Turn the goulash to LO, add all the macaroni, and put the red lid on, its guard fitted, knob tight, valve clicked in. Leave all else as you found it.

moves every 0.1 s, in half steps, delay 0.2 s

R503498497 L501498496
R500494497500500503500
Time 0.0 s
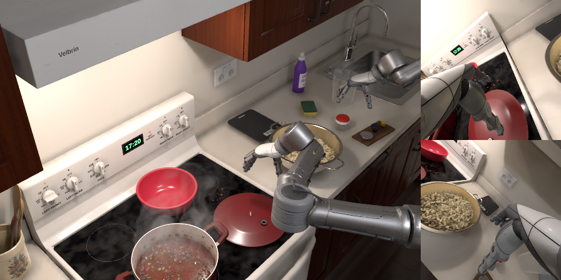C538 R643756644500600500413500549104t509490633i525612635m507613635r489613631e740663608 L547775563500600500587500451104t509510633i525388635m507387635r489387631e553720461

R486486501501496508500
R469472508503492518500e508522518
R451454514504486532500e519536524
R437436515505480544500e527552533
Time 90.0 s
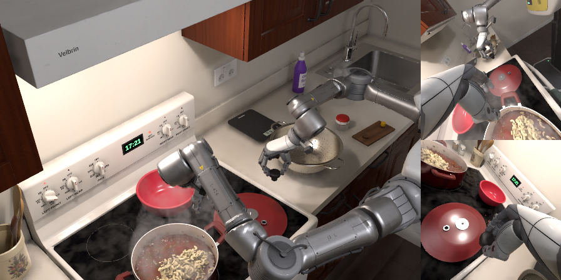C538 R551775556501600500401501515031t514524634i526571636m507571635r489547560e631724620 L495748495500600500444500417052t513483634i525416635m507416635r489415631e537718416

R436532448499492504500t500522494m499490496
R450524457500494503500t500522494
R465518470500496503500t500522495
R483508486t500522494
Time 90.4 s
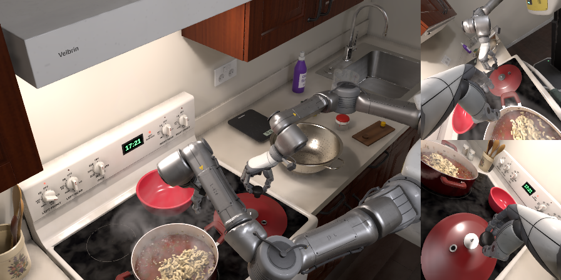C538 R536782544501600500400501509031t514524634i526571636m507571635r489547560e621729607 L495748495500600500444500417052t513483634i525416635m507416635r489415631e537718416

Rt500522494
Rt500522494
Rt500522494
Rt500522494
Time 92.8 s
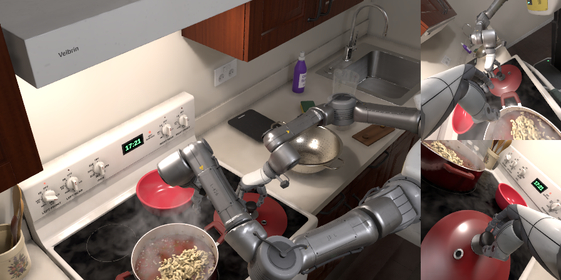C538 R534798543500600500400500508031t514524634i526571636m506571635r489547560e620738605 L496748495500600500444500417052t513483634i525416635m507416635r489415631e537718416

Rt499521494m500490496
Rt499522495
Rt499522495
Rt499522495
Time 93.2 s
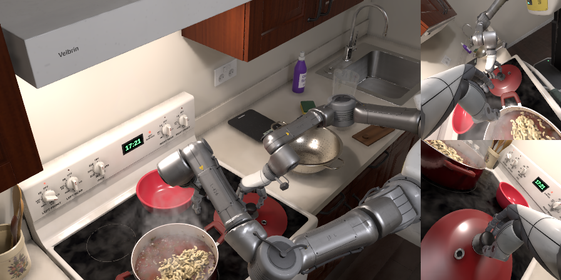C538 R534799543500600500400500508031t514524634i526571636m507571635r489547560e620739604 L496748495500600500444500417052t513483634i525416635m507416635r489415631e537718416

Rt499522495
Rt499522495
Rt499522495
Rt499522495
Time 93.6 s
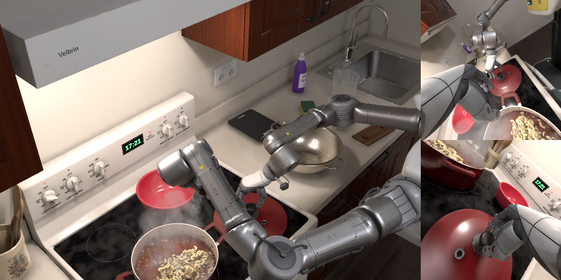C538 R534799543500600500400500508031t514524634i526571636m507571635r489547560e620739604 L496748495500600500444500417052t513483634i525416635m507416635r489415631e537718416

R503498500500520500500t499522495
R503498500500556500500t499522494
R504500498500582500500t499522494
R504500498500592500500t499522494e460504424
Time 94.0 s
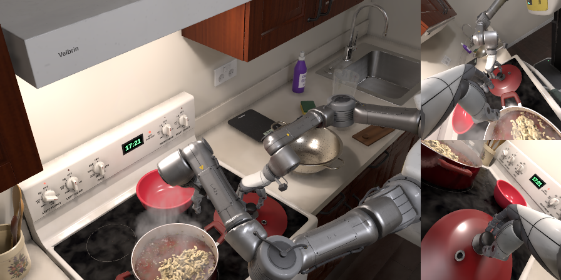C538 R534799543500600500404500527031t514523634i526571636m507571635r489547560e618738601 L496748495500600500444500417052t513483634i525416635m507416635r489415631e537718416

R504500498500594500500t499522495e458492414
R504500498501594498500t499522495e456458404
R503500500503572500500t499522494e464454416
R503500500503536500500t499522494
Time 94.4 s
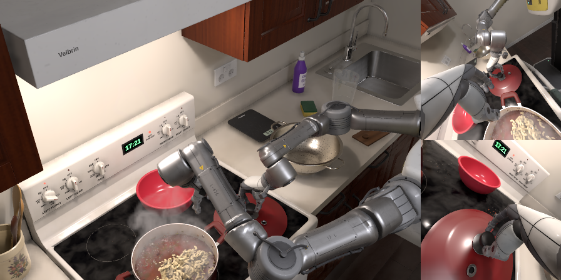C538 R534799543500600499449501586031t514523634i526571636m507571635r489547560e609733584 L496748495500600500444500417052t513483634i525416635m507416635r489415631e537718416

Rt499522494
Rt499522495
Rt499522495
Rt499511498i499495499m500495499
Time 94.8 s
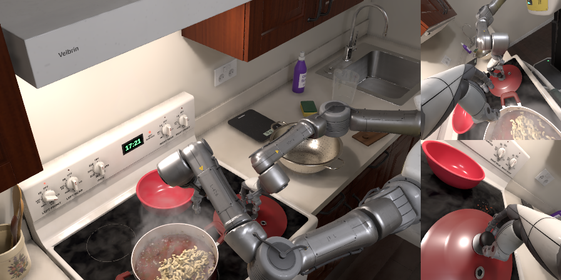C538 R534799543500600500457500590031t514523634i526571636m507571635r489547560e607731579 L496748495500600500444500417052t513483634i525416635m507416635r489415631e537718416

Rt500500499i499500500m500499500
Rt500499500i500501500m500501500
hold
Ri500501500m500501500
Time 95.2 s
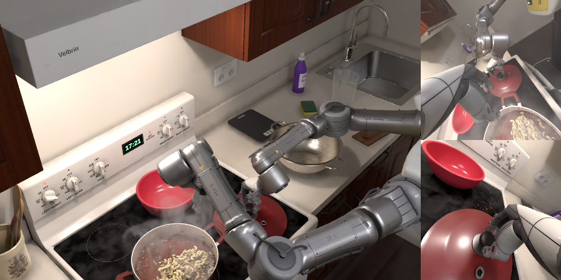C538 R534799543500600500457500590035t514521634i526572636m507572635r489547560e607731579 L496748495500600500444500417052t513483634i525416635m507416635r489415631e537718416

Rt500499500i500501500m500501500
Rt499496500i500505500m500506500
Rt499493500i500513500m500513500r500498505
Rt499492500i499513500m500513500
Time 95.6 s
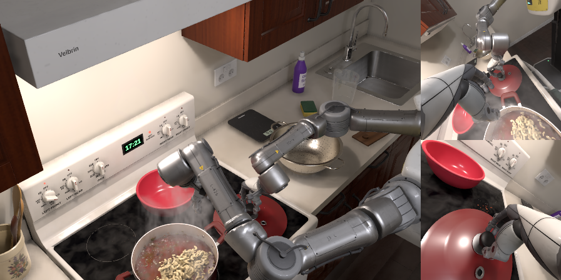C538 R534799543500600500457500590038t514520634i526574636m507574635r489547560e607731579 L496748495500600500444500417052t513483634i525416635m507416635r489415631e537718416

Rt499496500r500499506
Rt500499500r500499506
Rt500502500r500499505
hold
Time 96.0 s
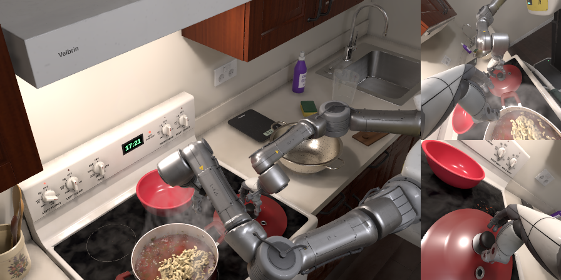C538 R534799543500600500457500590057t512513634i525587636m507587635r489545568e607731579 L496748495500600500444500417052t513483634i525416635m507416635r489415631e537718416

Rr500499502
hold
hold
R503470500e497470495
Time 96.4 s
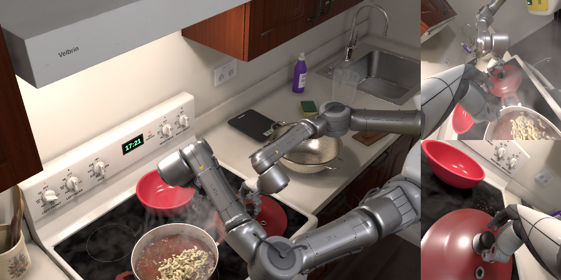C538 R534799543500600500457500590056t513515634i525587636m507587635r489543571e607731579 L496748495500600500444500417052t513483634i525416635m507416635r489415631e537718416

R506442502e496434499
R517424514500494500500e504414517
R531422529500486500500i500499500e518420544
R549436550500478500500
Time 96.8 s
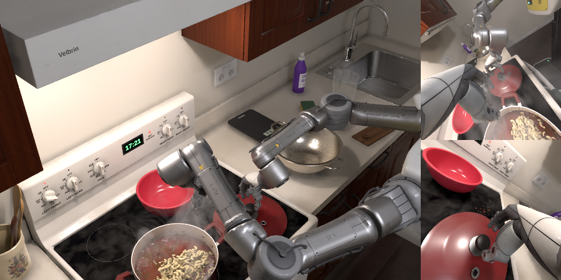C538 R536787545500600500454500589056t513515634i525587636m507587635r489543572e607719581 L495748495500600500444500417052t513483634i525416635m507416635r489415631e537718416

R563454568500472500500
R568466577498468499500
R570470576498466499500
R571472574498468499500
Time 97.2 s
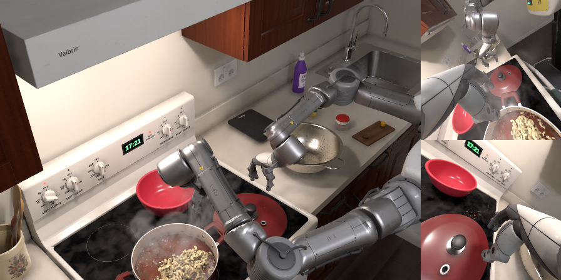C538 R547778557499600500438499579055t513515634i525586636m507587635r489543572e618707602 L496748495500600500444500417052t513483634i525416635m507416635r489415631e537719416

R571476574500470497500
R570480576500472497500
R571482577500476500500
R570486578500480500500
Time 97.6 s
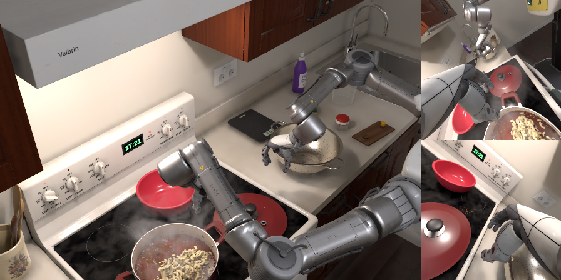C538 R563773576499600500420500560055t513515634i525586636m507587635r489543572e637702623 L496748495500600500444500417052t513483634i525416635m507416635r489415631e537718416

R570490578500482497500
R570494578500484497500
R570496578500486500500
R570498576500486500500
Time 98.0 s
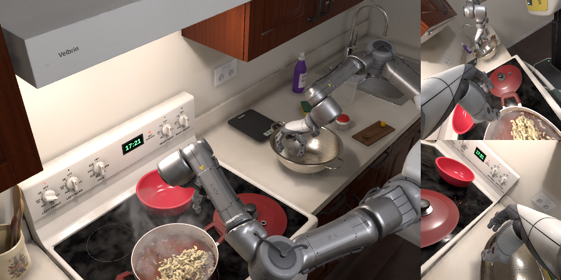C538 R578771593500600500413500549055t513515634i525586636m507587635r489543572e660700637 L496748495500600500444500417052t513483634i525416635m507416635r489415631e537719416

R570498576498488499500
R570498578498488499500
R567500579500488500500
R565500574500490500500
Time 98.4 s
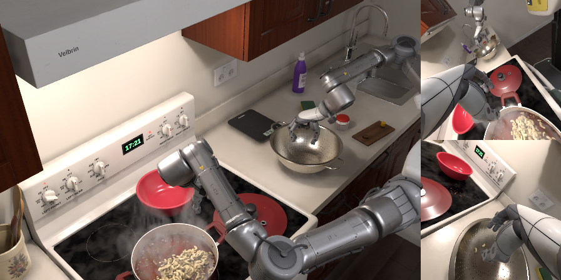C538 R593771610500600500408500540055t513515634i525586636m507587635r489543572e686701645 L496748495500600500444500417052t513483634i525416635m507416635r489415631e537719416

R560498565500490500500
R548498552500492500500
R534500537500494500500
R519500521
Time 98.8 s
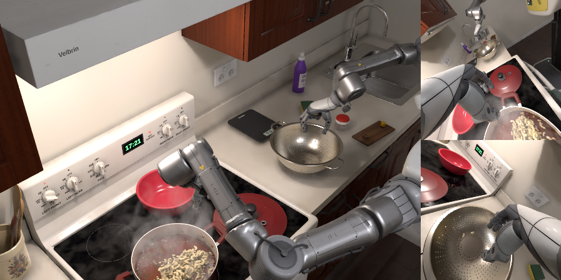C538 R604771623499600500406499533055t513515634i525586636m507587635r489543572e707702645 L496748495500600500444500417052t513483634i525416635m507416635r489415631e537719416

hold
hold
hold
hold
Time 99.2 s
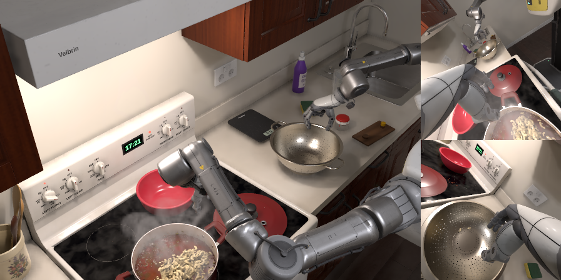C538 R605771625500600500405500533055t513515634i525586636m507587635r489543572e710702645 L495748495500600500444500417052t513483634i525416635m507416635r489415631e537719416

hold
hold
R503500497
hold
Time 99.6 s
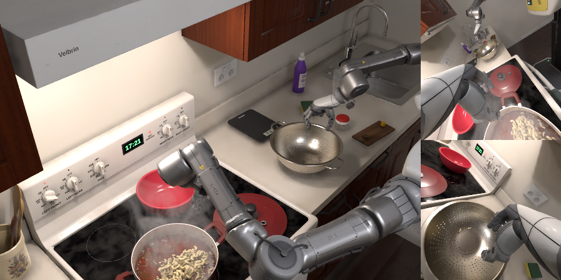C538 R605771625500600500405500533055t513515634i525586636m507587635r489543572e710702645 L496748495500600500444500417052t513483634i525416635m507416635r489415631e537719416

hold
hold
Li500498501m500499500
Lt499506501i500492502m500495501r499507498
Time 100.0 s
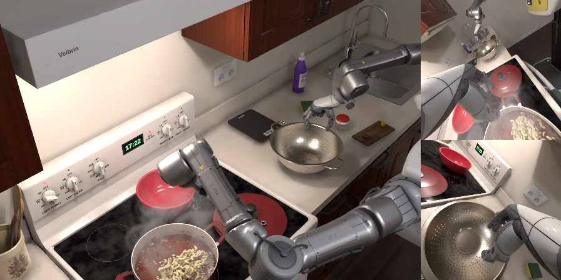C538 R605771624500600500405500533055t513515634i525586636m507587635r489543572e710702645 L496748495500600500444500417052t513483634i525415635m507416635r489415631e537719416

Lt497516501i501484502m500486501r499528486
Lt496522500i501478500m500478501r500539465
Lt497520498m500478499r501531450
Li500490498m500486499r501512460
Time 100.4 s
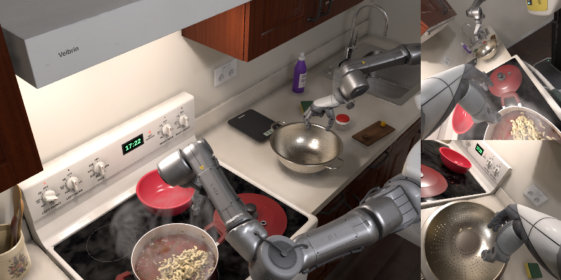C538 R605771624500600500405500533055t513515634i525586636m507587635r489543572e710702645 L496748495500600500444500417083t510499635i526398637m507401636r488444614e537719416

Lr501502478
Lr500500492
hold
L503500500
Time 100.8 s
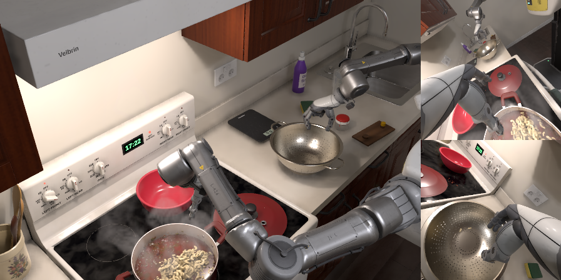C538 R605771624500600500405500533055t513515634i525586636m507587635r489543572e710702645 L496748495500600500444500417104t509510633i526388635m507388635r489457573e537719416

L500504506500494500500e495498506
L493512515497488500500e494500510
L486522525496480502500e490506515
L480532536495472503500e487510518
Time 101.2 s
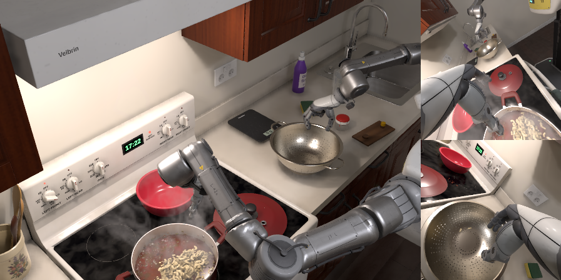C538 R605771624500600500405500533055t513515634i525586636m507587635r489543572e710702645 L494750496501600499448499415104t509510633i526388635m507387635r489457572e537718417

L475538544493466505500e487508521
L470546556495460506500e488508524
L467552566498456509500e484512528
L466552576504454511500e484510531
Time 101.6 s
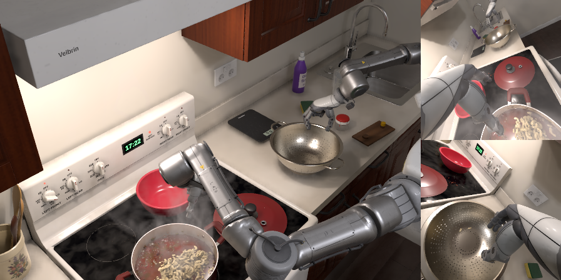C538 R605771624500600500405500533055t513515634i525586636m507587635r489543572e710702645 L487760508499600493475493403104t509510633i526388635m507387635r489457572e534720421

Re497502500 L470552587508454512500e483508533
L475548600514456512500e480510541
L484540610522462514500e482506540
L500536616528470513500e483502541
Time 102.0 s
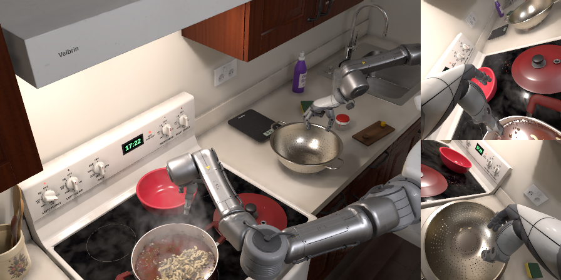C538 R605771624499600500405499533055t513515634i525586636m507587635r489543572e710702645 L481770525495600496505497400104t509510633i526388635m507387635r489457572e530721428

L515518621534478513500e483492544
L530502618536488513500e484492547
L542482610536500513500e488478542
L554468594534512513500e489470543
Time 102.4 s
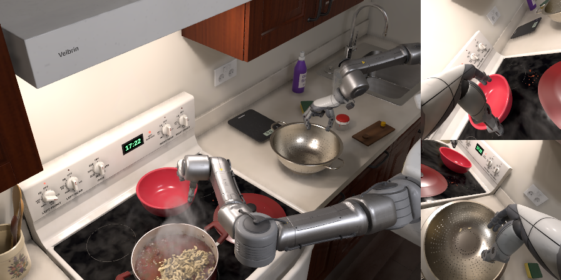C538 R605771624500600500405500533055t513515634i525586636m507587635r489543572e710702645 L482775551486598517521519404104t509510633i526388635m507387635r489457572e527720437

L564460576526520512500e494464532
L575460557521526510500e497456531
L584472538513532506500e499456528
L591486520505534504500e501456527
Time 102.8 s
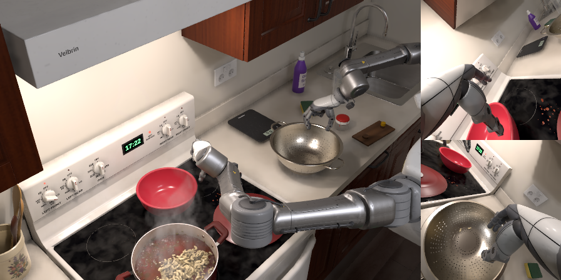C538 R605771624500600500405500533055t513515634i525586636m507587635r489543572e710702645 L494768570481591537507539408104t509510633i526388635m507387635r489457572e526711444

L594500501494536500500
L594520480487536497500
L588528465481534494500e507458516
L580536450475530495500e507460516
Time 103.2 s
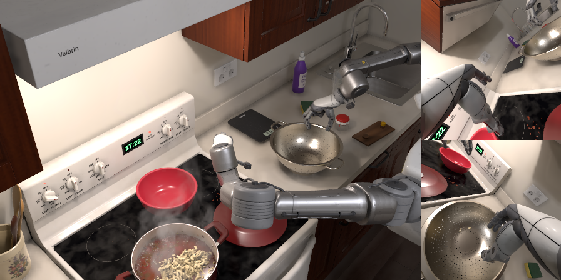C538 R605771624500600500405500533055t513515634i525586636m507587635r489543572e710702645 L514768571489592539483537409104t509510633i526388635m507387635r489457572e527701447

L566540438470526495500e507464516
L552538434468520494500e508464512
L540538432470516495500e508470512
L531532437471512496500e506474511
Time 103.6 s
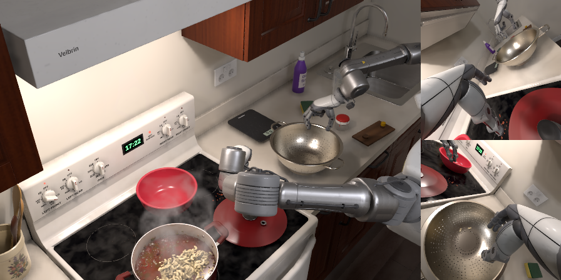C538 R605771624500600500405500533055t513515634i525586636m507587635r489543572e710702645 L530778556499598519465517408104t509510633i526388635m507387635r489457572e529693448

L523526443474508499500e505478512
L515520455479506500500e502486513
L510512467486504498500
L506504481493502499500
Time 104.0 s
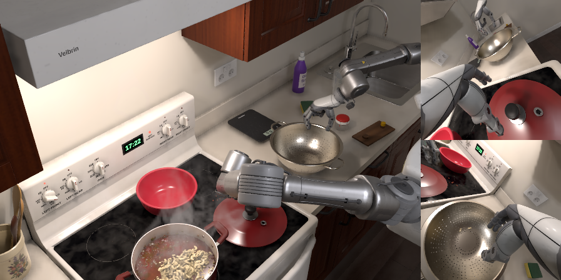C538 R605771624500600500405500533055t513515634i525586636m507587635r489543572e710702645 L534783545499600504460503408104t509510633i526388635m507387635r489457572e530689449

hold
hold
hold
hold
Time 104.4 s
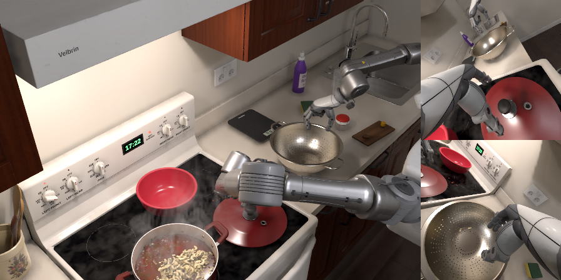C538 R605771624500600500405500533055t513515634i525586636m507587635r489543572e710702645 L534784543500600501459500409104t509510633i526388635m507387635r489457572e531688448

hold
L500500497
hold
hold
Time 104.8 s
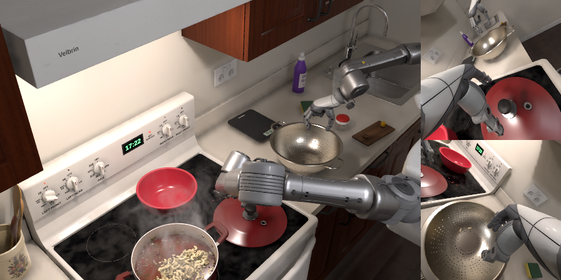C538 R605771624500600500405500533055t513515634i525586636m507587635r489543572e710702645 L534784543500600500459500409104t509510633i526388635m507387635r489457572e531688449

L503512497t500497501m500501500
L503526497t501493501i500504500m500504500e489528506
L501532498t502490501i500507501m500507500e486538507
L501534498t502489500i500509500m500510500e486538507
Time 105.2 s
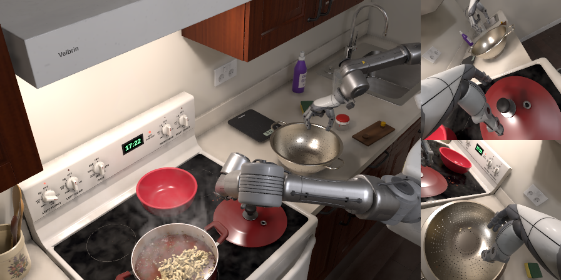C538 R606771624499600500405500533055t513515634i525586636m507587635r489543572e710702645 L534788543500600500459500409098t509505634i526391636m507390635r489457572e530690449

L501532498500500500500t502490500i500509500m500511500e488534508
L503532497t502490500i500510500m500511500
L503532497t502490500i500510500m500510500
L501528498500500500500t501495500i500511500m500510500
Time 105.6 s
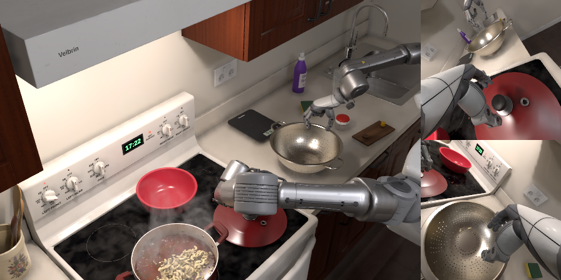C538 R605771624500600500405500533055t513515634i525586636m507587635r489543572e710702645 L534796543500600500459500409072t512492634i525404636m507404635r489457572e527697449

L501516498t501496500i500504500m500505500
Lt501497500i500504500m500505500
Lt500495500r500500499
Lt501481498i499510499m500510498r500500497
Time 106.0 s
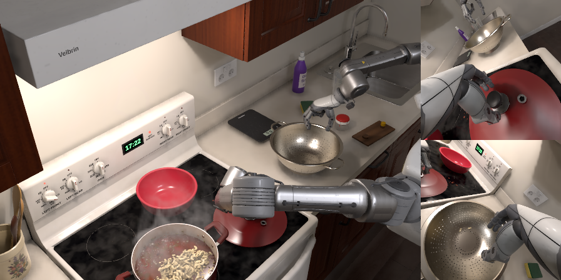C538 R605771624500600500405500533055t513515634i525586636m507587635r489543572e710702645 L534799542500600500459500409058t513486634i525412636m506412635r489457572e527700450

Lt500499500i500502500m500502500r501500500
Lt500501500i500503500m500503500r500500501
L503498500t499504501i501503500m500504501
Lt500501500i500505500m500505500
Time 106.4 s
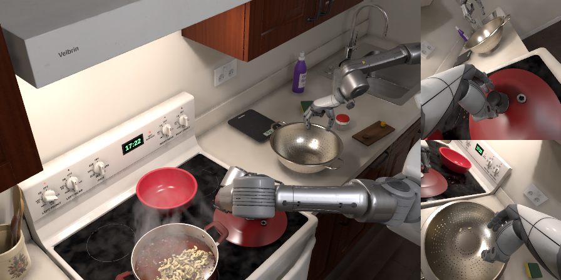C538 R605771624500600500405500533055t513515634i525586636m507587635r489543572e710702645 L534799542500600500459500409048t513481634i525417636m507417635r489457571e527700450

Lt500501500i500505500m500505500
Li500505500m500505500
Li500505500m500505500
Li500505500m500505500
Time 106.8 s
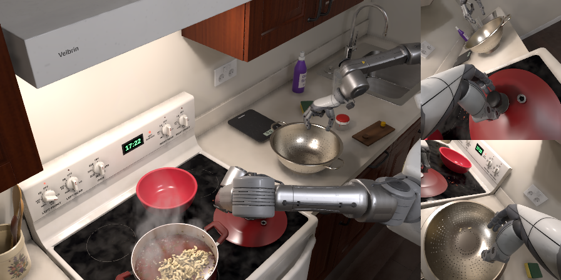C538 R605771624500600500405500533055t513515634i525586636m507587635r489543572e710702645 L534799542500600500459500409042t513482634i525424635m506424635r489457571e527700450

Li500505500m500505500
Lt500497500i500501500m500501500
Lt501490499i500503499m500503499r500500498
Lt501483497i499506498m500505497r500500497
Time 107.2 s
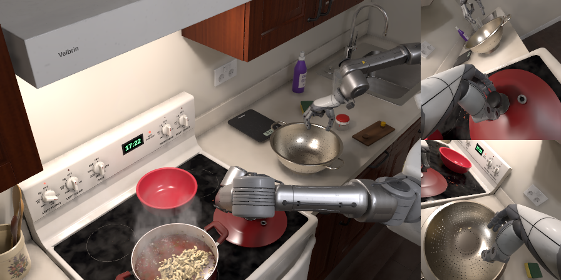C538 R605771624500600500405500533055t513515634i525586636m507587635r489543572e710702645 L534799543500600500459500409038t513482634i526427636m506428636r489457571e527700450

Lt501483497i499508498m500507497r500500497
Lt501484497m500507497r500500497
R503498500 L503498500499508502500t501482496i499510497m500510497r500500497
L503498500499544502500t501481496i499511497r500500497
